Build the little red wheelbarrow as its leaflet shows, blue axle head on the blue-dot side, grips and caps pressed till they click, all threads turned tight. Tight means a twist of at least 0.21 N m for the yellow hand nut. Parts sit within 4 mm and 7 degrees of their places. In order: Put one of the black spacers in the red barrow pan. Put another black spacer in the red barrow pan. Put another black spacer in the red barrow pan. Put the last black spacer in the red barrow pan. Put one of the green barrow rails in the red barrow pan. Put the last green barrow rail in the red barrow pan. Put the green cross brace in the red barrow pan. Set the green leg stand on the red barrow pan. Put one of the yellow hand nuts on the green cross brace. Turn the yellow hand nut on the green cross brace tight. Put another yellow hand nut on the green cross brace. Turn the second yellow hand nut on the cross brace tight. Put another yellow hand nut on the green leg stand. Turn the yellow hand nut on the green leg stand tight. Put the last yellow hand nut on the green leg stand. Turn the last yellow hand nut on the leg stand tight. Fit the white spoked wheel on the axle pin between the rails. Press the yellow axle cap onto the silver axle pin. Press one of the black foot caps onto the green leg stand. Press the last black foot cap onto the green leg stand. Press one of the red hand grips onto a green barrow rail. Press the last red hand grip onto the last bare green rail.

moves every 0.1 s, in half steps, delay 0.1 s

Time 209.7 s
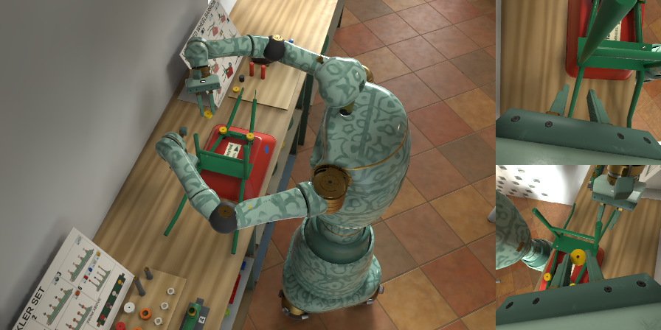C553 R466816537513576436402499479026e525791596 L449848500515594531590500457034e486802427

R489610462 L483572451
R489618462 L491578469
R491616471 L498564486
R495604483 L501542496
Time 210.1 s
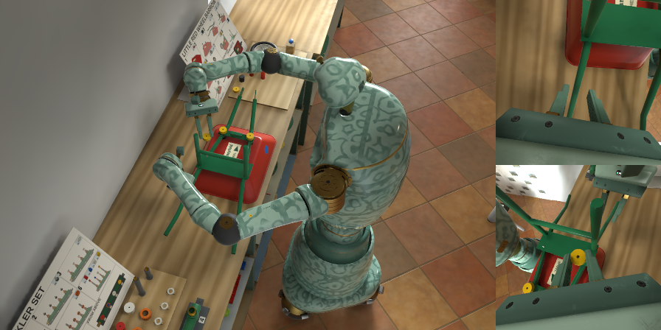C553 R463841530514576436402500478026e523805592 L447863493515594531590500457034e487810423

R498576492 L500520500
R499550498
R501522502
hold
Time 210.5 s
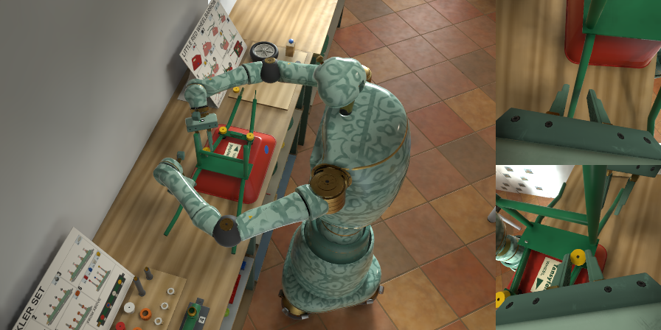C553 R463853529514576436402500479026e523812591 L447866493515594531590500457034e487811423

R502500499
hold
R502492499 L502496499
R502458499 L502480499
R502418499 L502464499
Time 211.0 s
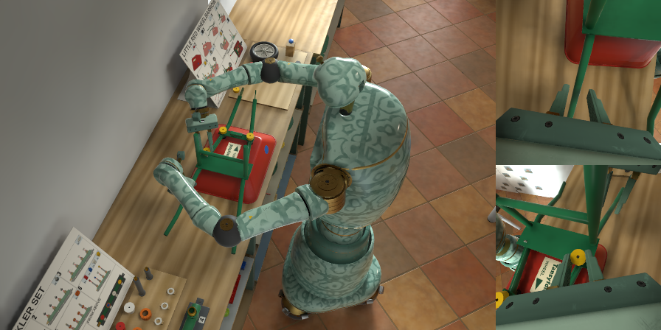C553 R463850529514576436402500479026e523810591 L447864493515594531590500457034e487810423

R502390499 L502470499
R502378499
R502374499500498500500
R502378499
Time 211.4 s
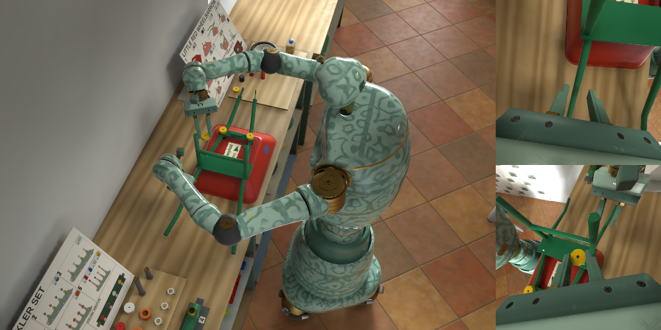C553 R463825529513576437402499478026e522796590 L447861493515594531590500457034e487808423

R502398499
R503424497
R502458499
hold
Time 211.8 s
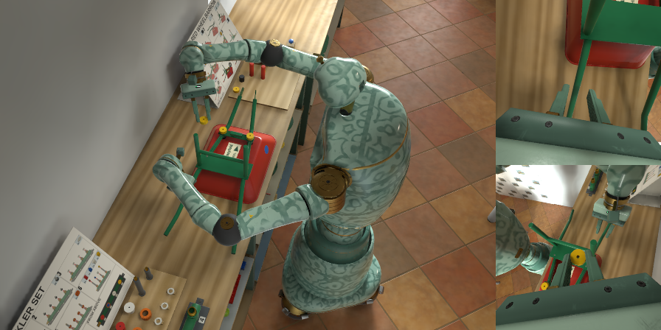C553 R463808528514576437402499478026e522785585 L447861493515594531590500457034e487808423

hold
hold
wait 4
B500504500
B500514500
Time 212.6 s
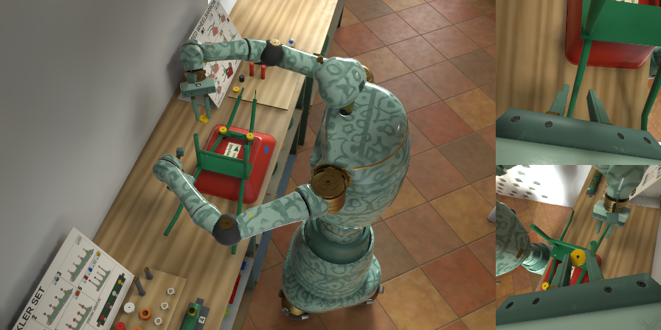C553 R463808529514576436402499478026e522785585 L447861493515594531590500457034e487808422

L501500498 B501523499
R500500492 B501525499
B500518500
hold
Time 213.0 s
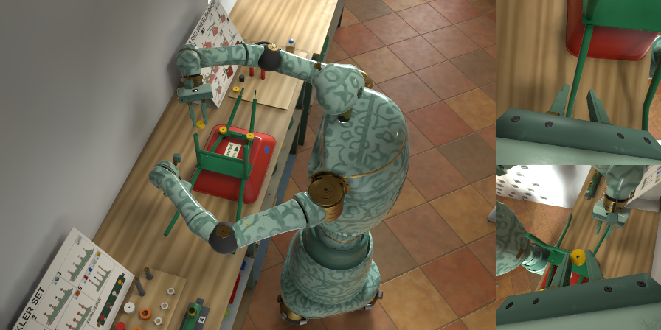C553 R460808519514576437402500478026e519786576 L444861484515594531590500457034e484809414

hold
hold
hold
hold
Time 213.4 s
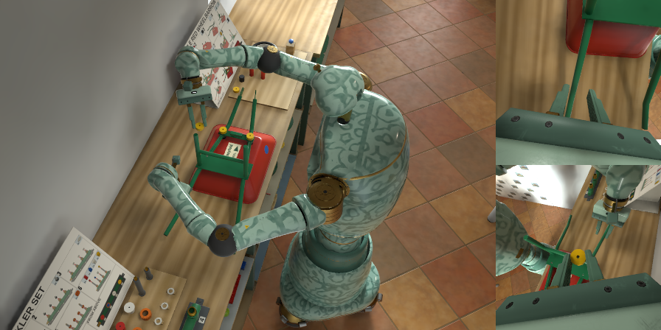C553 R460808520513576436402499478026e519786576 L444861484515594531590500457034e484809414

hold
hold
hold
hold
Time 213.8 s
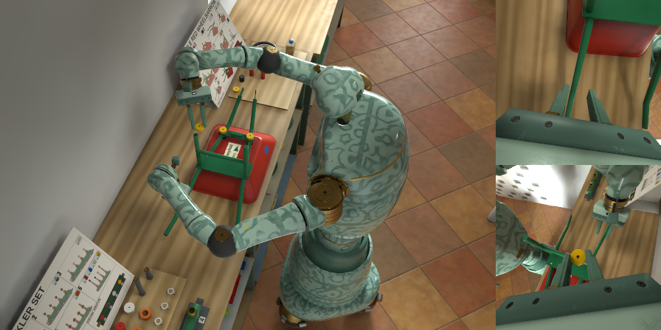C553 R460808520514576436402499478026e519786576 L444861484515594531590500457034e484809413

R502458499 L510480526
R504430507 L517468551
R512474534 L518496547
R518544555 L512538528
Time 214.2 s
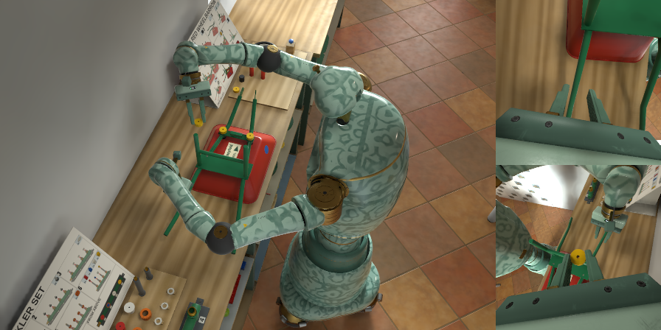C553 R461800521513576437402499478026e520781576 L446857490515594531590500457034e483808418

R512594547 L504548513
R506616521 L499534504
R505624503 L501516498
R504624499
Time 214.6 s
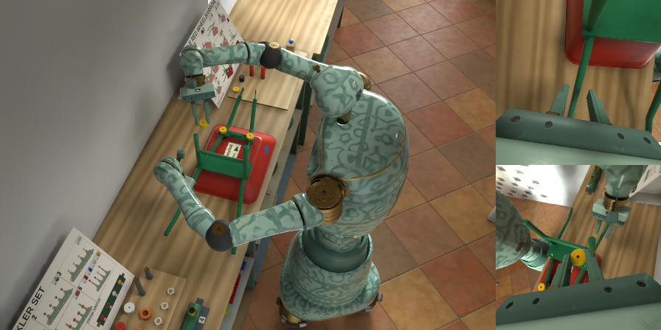C553 R463821529514576436402499478026e522796588 L447866493515594531590500457034e483812419

R501622502
R501616502
R500596500
R502568499
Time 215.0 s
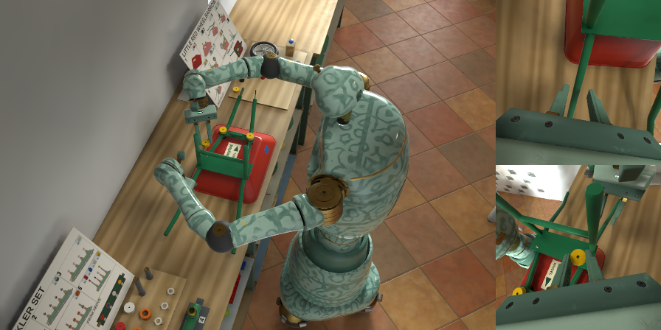C553 R463846529514576436402500478026e523809590 L447866493515594531590500457034e483812419

R502536499
hold
hold
hold
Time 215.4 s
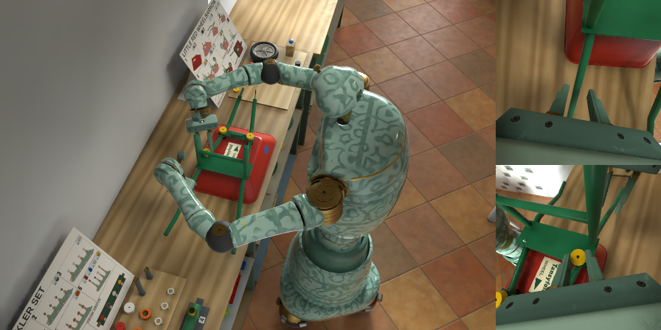C553 R463853529514576437402499478026e523811590 L447866493515594531590500457034e483812419

hold
R502506499 L500520500
R502514501 L500538500
R501518502 L500542500
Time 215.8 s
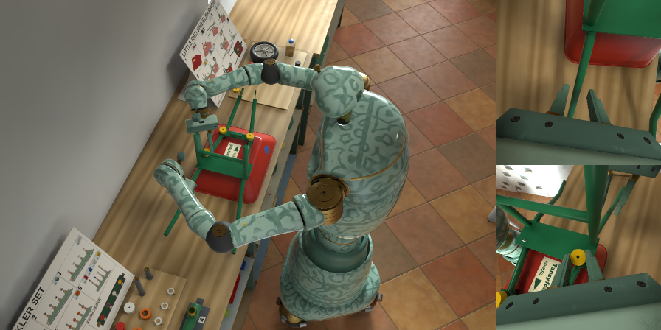C553 R463855529514576437402499478026e523812590 L447870493515594531590500457034e483814419

R500514500500508500500 L500532500
R501508498500540500500 L500518500
R500504500502574499500 L502506499501498502466
R501504502502588499500
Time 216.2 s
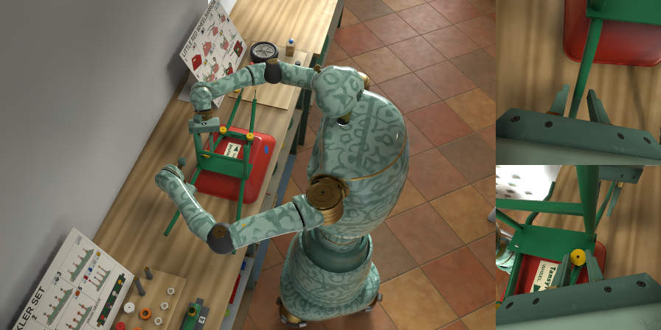C553 R462856529495576435400499507026e529817599 L447875493514594531590500457030e483816419

R501504502500590500500e552536557 L499498498500500500500
R501504502499588498500
R501502502499588498500
R501504502499590498500e501512498 L499498498
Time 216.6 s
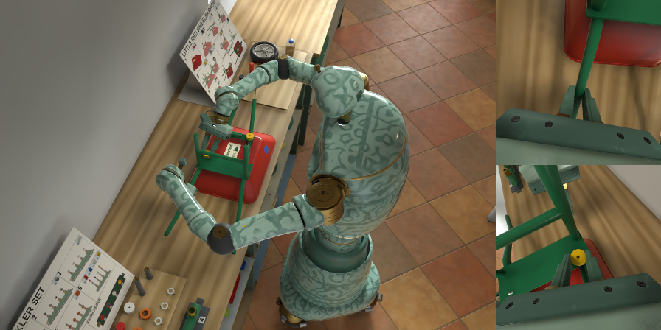C553 R462856529455575452426498567026e537821607 L447875493514594531591500458015e483816419

R501504502499594498500
R501502502498576499500
R502502499498538499500
R502502499498510499500
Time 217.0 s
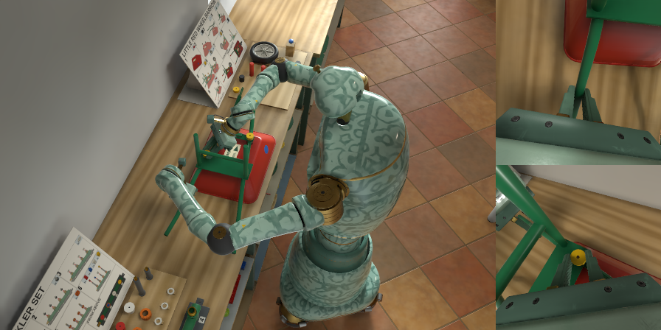C553 R462856529437574479468499595026e533822603 L447875493514594531591500458015e483816419

hold
hold
R502502499499456498510
R504502499501412498507
R504502501499400498500
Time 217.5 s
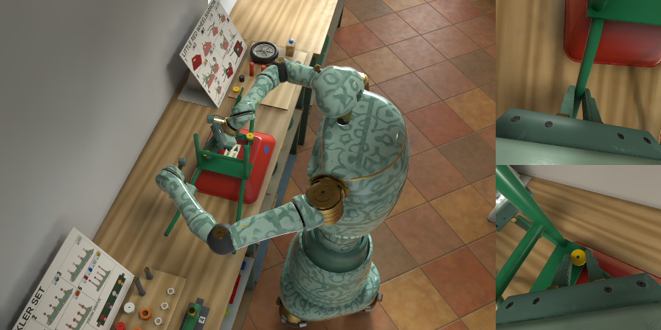C553 R462857529443575467448499586035e536822606 L447875493514594531591500458015e483816419

R500494500498406501500
R499494498498408501500
R501496498498408501500
R501498498498410501500
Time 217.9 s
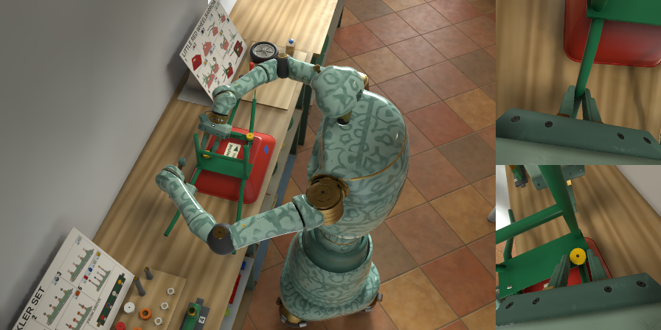C553 R462857529478576439406499533033e532818603 L447875493514594531591500458015e483816419

R503496497498414501500
R504498499500418500500
R502498499500426500500
R502498499501454502500
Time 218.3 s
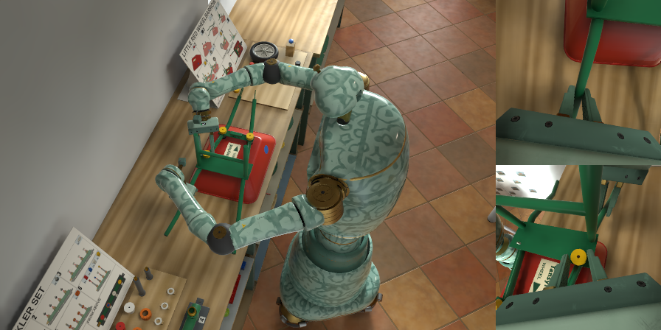C553 R463857529518576438404500472033e520811583 L447875493514594531591500458015e483816419

R502498499501488502467
R501502504502528499500
R499502502502560499500
R501502502502576499500
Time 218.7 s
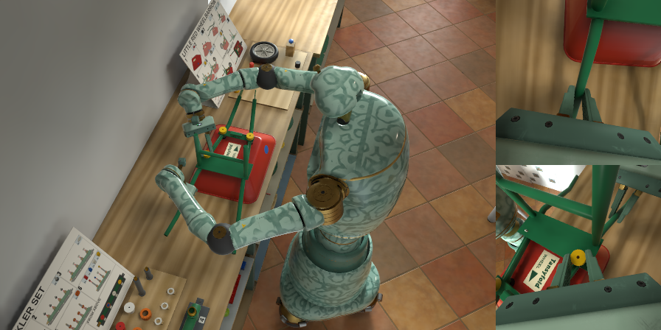C553 R463856529517576437404500473026e523813590 L447875493515594531591500458015e483816419

R501502502502584499500
R501502502502588499500
R501502504502590499500e547524553
R501502504502588499500
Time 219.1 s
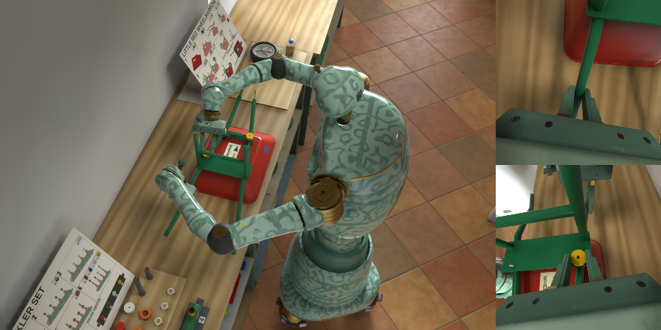C553 R462856528476576439406499535026e535818606 L447875493514594531591500458015e483816419

R501504504499586498500
R503504503499592498500
R503504503499596498500
R502502501498568501500
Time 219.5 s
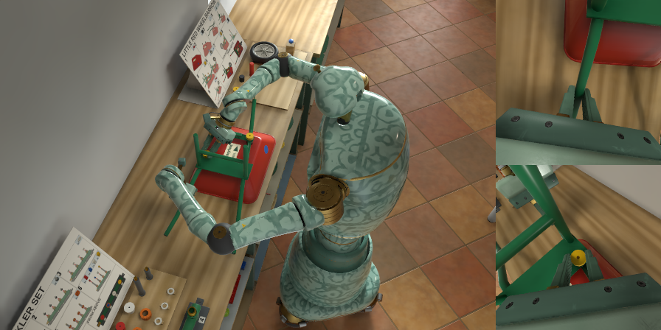C553 R462856529443575467449499586026e534819605 L447875493515594531591500458015e483816420

R502502501498524501510
R504502499499470498507
R504504499499426496500
R502498499498406499500
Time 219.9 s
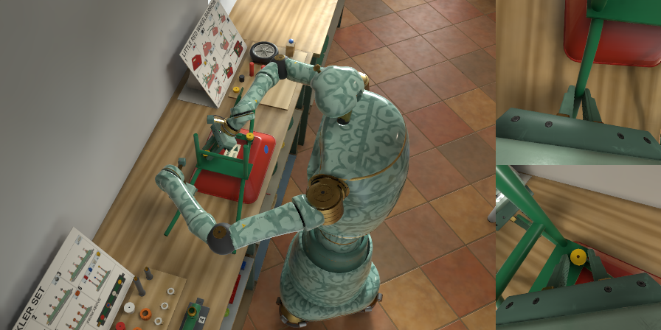C553 R462856529442576470452499588033e535819606 L447875493515594531591500458015e483816419

R502496499496408501500
R501494498497410503500
R501496498498410501500
R501498498498410501500
